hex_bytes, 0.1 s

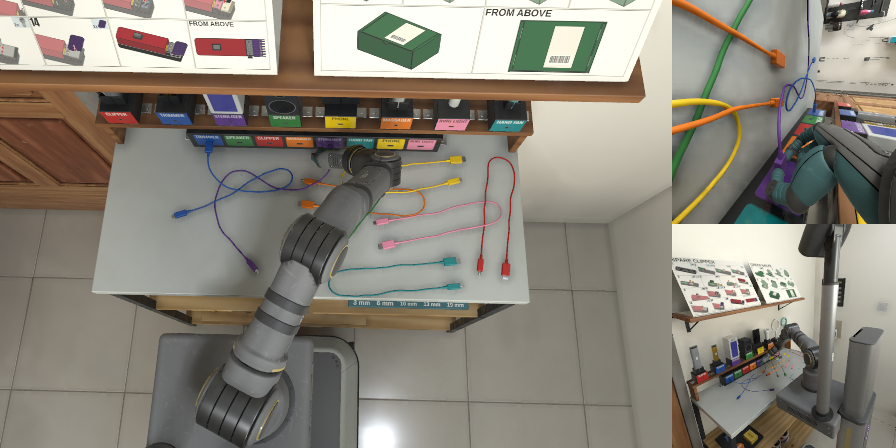R -18 1115 520, -4 71 70, -99 4 -9, 6, tips 16 26 90, 15 51 91, 6 38 53. Base. Camera 1145, 0 96 29, 100 0 0

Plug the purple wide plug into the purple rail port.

8018058008618038A1FFF800800800800800800800800800800800800
